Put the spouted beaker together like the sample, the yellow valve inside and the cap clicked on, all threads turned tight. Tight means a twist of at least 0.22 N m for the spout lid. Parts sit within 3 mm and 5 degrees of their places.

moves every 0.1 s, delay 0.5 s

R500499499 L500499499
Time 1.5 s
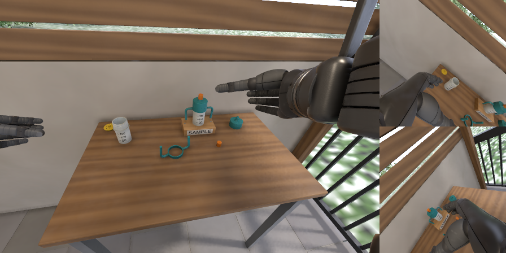C538 R526529321436539566576525560096t515488623i521606624m504606625r487607622l472604602e609525292 L418551311571545554569468436096t515512623i521394624m504394625r487393622l472396602e375585229

hold
Li501500500r500511501l500502501
Li502500500m501500500r500542494l502524507
Li502500500m502500500r502563467l506554496
Lr503550448l507561468
Ll505538455
Ll501511465
Ll500500486
Lr500500498l501500496
Lr500499496l501499497
Ri501500500r500489501l500498501 Lr500500498l501500498
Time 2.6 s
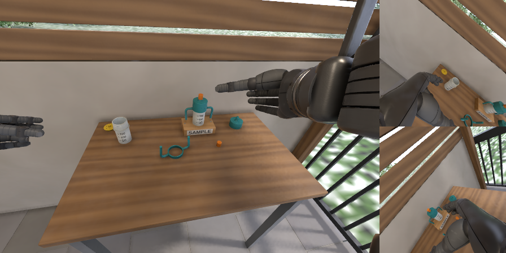C538 R526528321436539566576525560096t515488623i521606624m504606625r487607622l472604602e609525292 L418551311571545554569468436096t515512623i523394624m506394625r490460575l479462576e375585229

Ri502500500m501500500r500458494l502476507 Lr500500498l500499499
Ri502500500m502500500r502437467l506446496 Lr500500498l500499499
Rm502500500r503450448l507439468
Rl505462455
Rl501489465
Rl500501487
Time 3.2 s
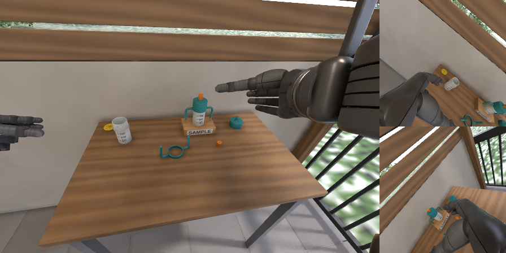C538 R526528321436539566576525560096t515488623i522605624m504606625r487599622l472602603e609525292 L418551311571545554569468436096t515512623i523394624m506394625r490460568l479462561e375585229

Rr500501495l501500495
Rl501501496
R498502500498500502500r500500498l501500498
R494505500494499505500r500500499l500501499
R488510500490498508500
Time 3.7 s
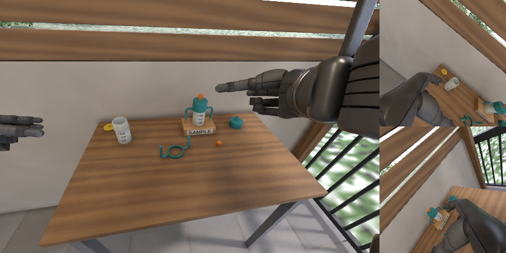C538 R526528321436539566576525560096t515488623i523606624m506606625r490539571l478538564e609525292 L418551311571545554569468436096t515512623i523394624m506394625r490460566l479461560e375585229

R483514500486498511500e497500503
R477518500481499514500e493499506
R473521498476501518500e492499507
R469524495470502521500e489502510
R465524492465504524500e490503510
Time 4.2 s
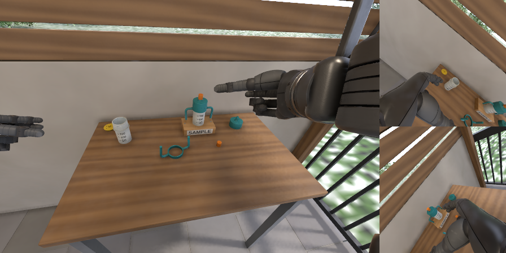C538 R525530321434540563575531559096t515488623i523606624m506606625r490540567l479539560e608526293 L418551311571545554569468436096t515512623i523394624m506394625r490460566l479461560e375585229

R461523489460507526500e488502511
R458522485454512528500e487503512
R454517482448516529500e485505514
R451511480443519529500e483507515
R448502480439522528500e481508516
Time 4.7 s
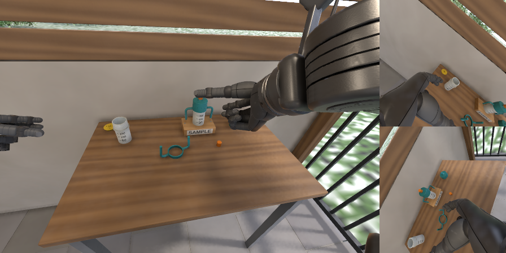C538 R512540320423540549561569539096t515488623i523606624m506606625r490540566l479539560e604526297 L418551311571545554569468436096t515512623i523394624m506394625r490460566l479461560e375585229

R447493483436525526500e480506515
R446485488434526524500e479509516
R446478496434527522500e478508515
R447474505433527521500e476511516
R449472515434527519500e475510515
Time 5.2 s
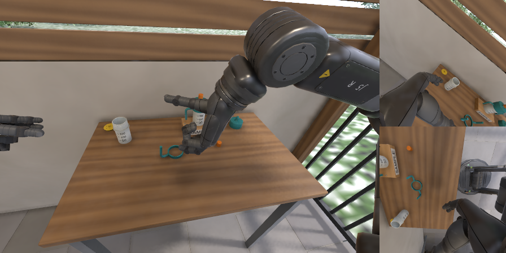C539 R490548312415536537520589459096t515488623i523606624m506606625r490540566l479539560e596528303 L418551311571545554569468436096t515512623i523394624m506394625r490460566l479461560e375585229

R452474526435528517500e475511514
R456479536436529515500e474511513
R460485545437529514500e472510512
R465495552438530512500
R471506558440530511500
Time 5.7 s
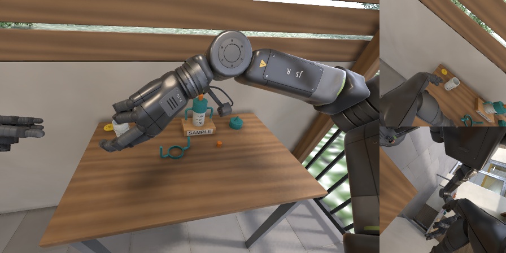C538 R464541310416544532465502406096t515488623i523606624m506606625r490540566l479539560e585532311 L418552311571545554569468436096t515512623i523394624m506394625r490460566l479461560e375585229

R477518561442531510500
R483529561445532508500
R490537556449532506500e476511506
R496543550453532505500e477510505
R501548543457531505500e479510504
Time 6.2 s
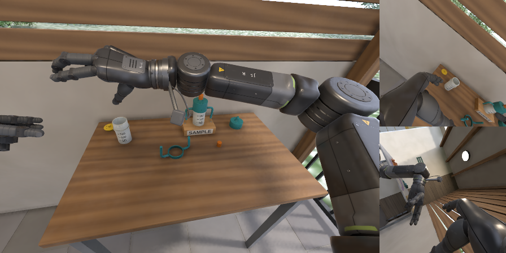C538 R444534330418554520443421477096t515488623i523606624m506606625r490540566l479539560e573535316 L418552311571545554569468436096t515512623i523394624m506394625r490460566l479461560e375585229

R505550536461529503500
R508550529465528502500
R510548522470526500500e482509502
R511543515475523499500e484506501
R511536510479519499500e487502500
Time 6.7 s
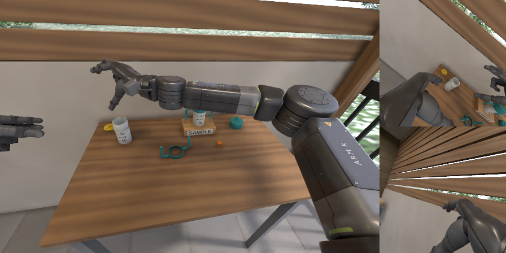C538 R438551356419558513466437570096t515488623i523606624m506606625r490540566l479539560e562541319 L418552311571545554569468436096t515512623i523394624m506394625r490460566l479461560e375585229

R511531506483517499500e489505500
R510525503487513499500e490505501
R508518502491510498500e494503500
R505510501494506499500
R502503500
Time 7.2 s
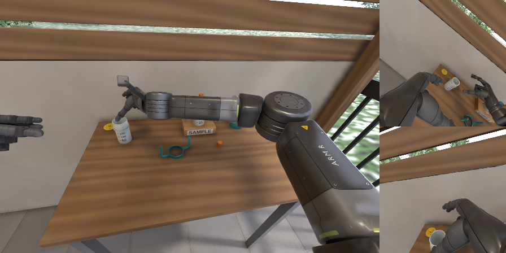C539 R442574368424563515505483598096t515488623i523606624m506606625r490540566l479539560e554545320 L418551311571545554569468436096t515512623i523394624m506394625r490460566l479461560e375585228

hold
hold
hold
hold
hold
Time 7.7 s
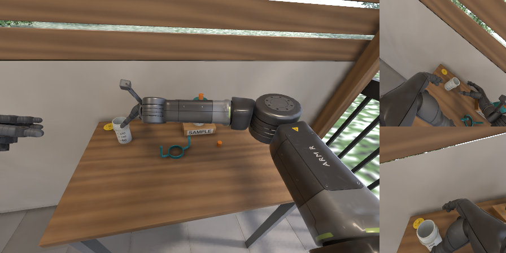C539 R445584370427567516522500597096t515488623i523606624m506606625r490540566l479539560e551546320 L418551311571545554569468436096t515512623i523394624m506394625r490460566l479461560e375585229

R502497499
R503496498
hold
R502498499
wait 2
L502499500500501502500t500496501i500507501m500504500
L502500500500503504500t500490501i500508501m500510500
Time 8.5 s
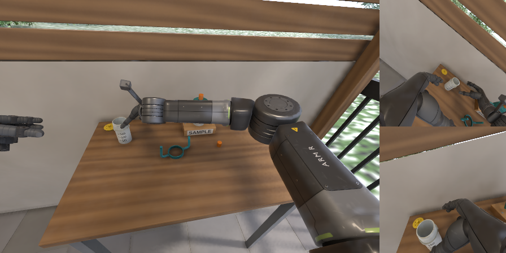C539 R446584370428567516522500597096t515488623i523606624m506606625r490540566l479539560e552546320 L418552311571545554569468436096t515512623i523394624m506394625r490460566l479461560e375585229

R501499499 L503502500499506507500t500489501i501507501m500511500
L503504501498508509500t500494500i501505500m500505500
L503505502498510512500t500497500i500502500
L504505502498511515500t500489501i499506500m500505500r500499498l500500498
L504505502498512516500t500499500i500501500m500502500r499500500l500501500
L505505501498512516500t500502500r500500501l500500501
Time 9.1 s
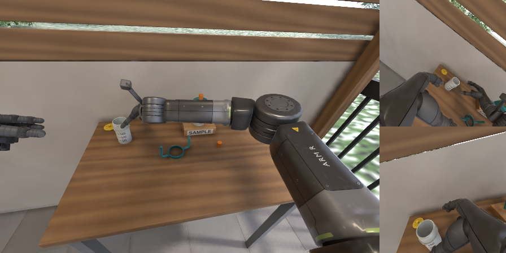C539 R446584370428567516522500597096t515488623i523606624m506606625r490540566l479539560e552546320 L418552311571548551568471433085t515503624i523402625m506403625r490460566l479461560e375584229

L505506502498512515500l500500501
L505507502498512515500i500499500
L505506502498513516500
L505506502498513516500
L505506502498512516500
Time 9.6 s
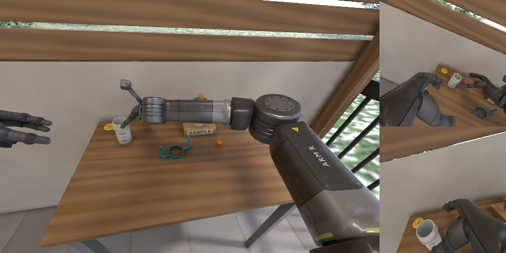C539 R446584370428567516522500597096t515488623i523606624m506606625r490540566l479539560e552546320 L419556312565568535559484421078t515499625i524407626m506406625r490460566l479461560e374580232

L505507502498512515500
L505506501498512515500
L506506501498512515500
L506506501498512516500
L506507502498513516500
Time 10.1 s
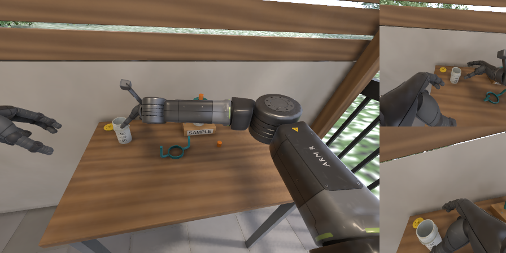C539 R446584370428567516522500597096t515488623i523606624m506606625r490540566l479539560e552546320 L420560312552582522546494411079t515500625i524406626m506406625r490460566l479461560e375577236

L506507502497513516500
L506507501497512516500
L506507501498512515500
L506508501498512515500
L506507501499511514500
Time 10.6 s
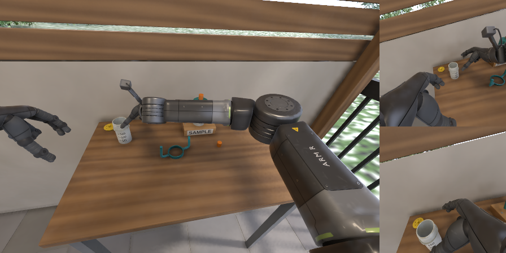C539 R446584370428567516522500597096t515488623i523606624m506606625r490540566l479539560e552546320 L422565313533594510527500404079t515500625i524406626m506406625r490460566l479461560e376573240

L505505500499510512500
L504504500499507509500
L503502500499505506500
hold
hold
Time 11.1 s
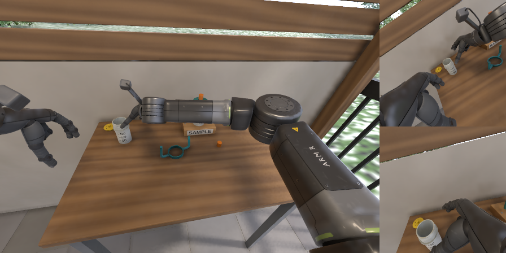C539 R446584370428567516522500597096t515488623i523606624m506606625r490540566l479539560e552546320 L423569314509600502507501400079t515500625i524406626m506406625r490460566l479461560e377571245

hold
hold
hold
L502498498
hold
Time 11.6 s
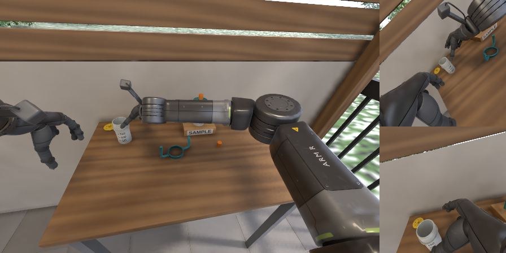C539 R446584370428567516522500597096t515488623i523606624m506606625r490540566l479539560e552546320 L423570314500600500500500400079t515500625i524406626m506406625r490460566l479461560e378570246

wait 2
R499503500t500503501i500494501m500497500
R497507501t500508501i500492501m500492500
R494514501t500512501i500493501m500488500
R491519502501500500500t500506500i501495500m500495500
R488525502t500504500i501495500m500495500
R486526502t500507501i500496500m500496500r500500499l500500499e482515499
R486524503t500502500i500499500m500498500r499500500e482513498
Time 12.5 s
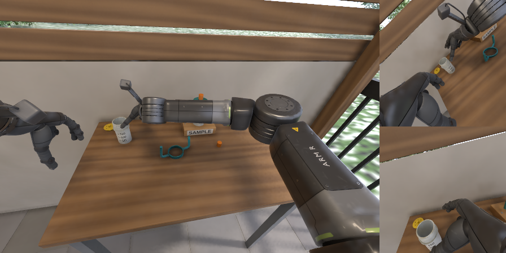C539 R445585370428567516522500597096t515489624i523602625m506605625r490540566l479539560e551547320 L424570313500600500500500400079t515500625i524406626m506406625r490460566l479461560e378570246

R486520503m500499500r499500500
R487516502r500500501
R487513502
R488510502
R489507502
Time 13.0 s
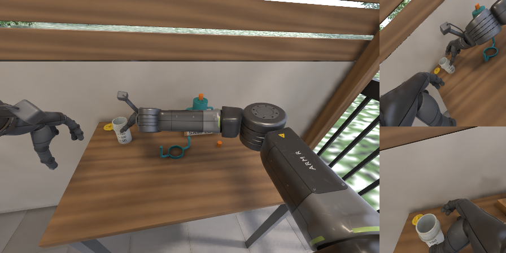C539 R440595371428567517522500598076t515502625i524593626m506593625r490540566l479539560e544554319 L424570313500600500500500400079t515500625i524406626m506406625r490460566l479461560e378570246

R493504501
R495503500
hold
hold
hold
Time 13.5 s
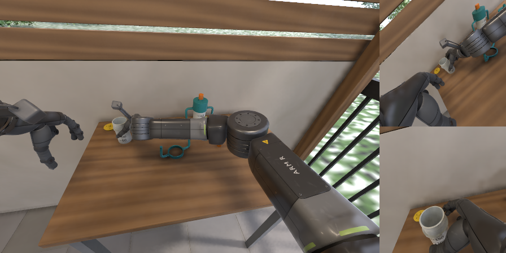C539 R433603373428567517522500598078t515500624i524593626m506593625r490540567l479539559e536559318 L424570313501600500500500400079t515500625i524406626m506406625r490460566l479461560e378570246

Rt500503500i500498500m500497500
Rt500509500i500492500m500492500
Rt500513500i500489500m500488500
Rt500512500i500489500m500488500 L501498500500500501500
Rt500502500i500499500m500499500r500500499
Rt500505500i500499500m500498500r500500498l500500499
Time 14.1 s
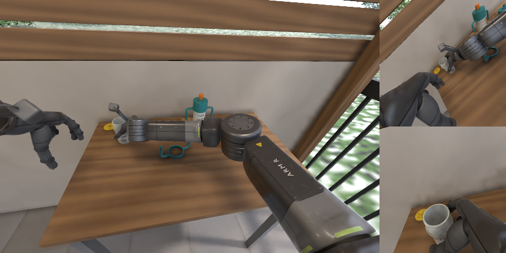C539 R431604373428567517522500598077t515501624i524593626m506593625r490540567l479539559e535560318 L424570313501600500500500400079t515500625i524406626m506406625r490460566l479461560e378570246

Rt500510499i499497500m500496499r500500497l501500497
Rt500511499i499495500m500494499r500500497
Rt500511499i500494500m500492499r500500497l501501497
R501495500i500494499r500500497
R502490499t501511499r500500497l500500498
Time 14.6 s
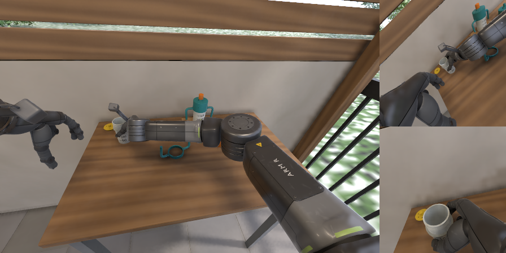C539 R431604373428567517522499598056t515512624i524583626m506583626r490540566l479539559e535559318 L424570313500600500500500400079t515500625i524406626m506406625r490460566l479461560e378569247

R506481498500498500500r500500497l500500498e507487502
R511474496500496500500l500500498e514482504
R519465494500494500500r500501497l500501498e525477505
R525460491500492500500e534476505
R533459489500490500500e544475504
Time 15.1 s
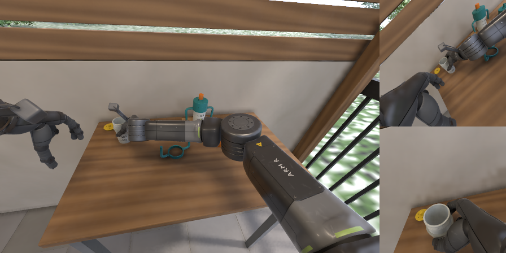C539 R431603373428567517522500598052t515514624i524580625m506581626r490540561l479540555e535559318 L424570313500600500500500400079t515500625i524406626m506406625r490460566l479461560e378569247

R539465486500488500500r500501499l500501499e550478501
R545473484500488500500e555483498
R549478482500487500500e557486494
R552487480499487500500r499501499e559491490
R554491480499487500500e561493485
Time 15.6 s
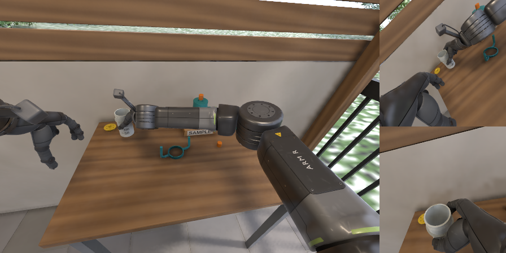C539 R440587370426567509512499599052t515514624i524580625m506581626r490541557l479541552e548548320 L424570313500600500500500400079t515500625i524406626m506406625r490460566l479461560e378570247

R555496479500487500500e557495482 L501499499
R555498479500487500500e556496478
R555500479500487500500e553499475
R555501479499487500500e551501472
R555503479499487500500e548506470
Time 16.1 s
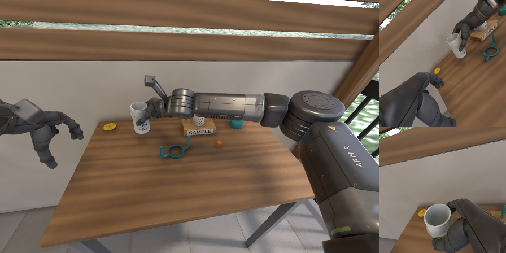C539 R462578361426567494492500600052t515514624i524580625m506581626r490542556l478542551e576542316 L423570313500600500500500400079t515500625i524406626m506406625r490460566l479461560e378570247

R554505480500487500500
R553509480500487500500
R550516481500487500500
R545523482500487500500
R541530485500487500500
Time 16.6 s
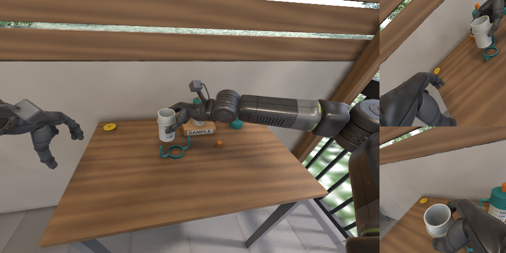C539 R488578351429567479472500596052t515514624i524580625m506581626r490542556l478542551e601542304 L423570313500600500500500400079t515500625i524406626m506406625r490460566l479461560e378570247

R534535487500489500500
R528537489500490500500
R519533491500493500500
R513527494500495499500
R506519497500497499500
